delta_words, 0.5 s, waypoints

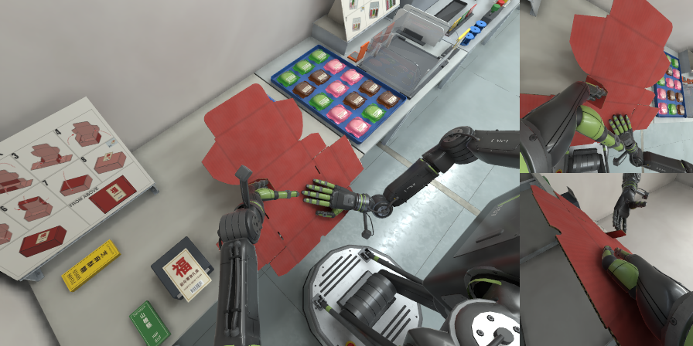R 192 867 375, -77 52 37, -61 -77 -20, 40, tips 59 93 72, 27 142 99, 4 152 104, -18 148 94, -42 121 87. L 50 633 303, 78 45 44, 63 -58 -52, 96, tips 15 12 123, 21 -104 125, 4 -106 125, -12 -107 122, -28 -105 102. Base. Camera 1597, 0 87 48, 100 0 0

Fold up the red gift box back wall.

R left 2 down 8 away 8 tipaway 1 cw 1 tipright 2 close 3t504498502i501497504m502494506r500500500l501499500 L left 29 down 6 near 20 tipaway 1 cw 1 tipright 1t500500500i500498499m500499500r500501500l500499500 B500500500
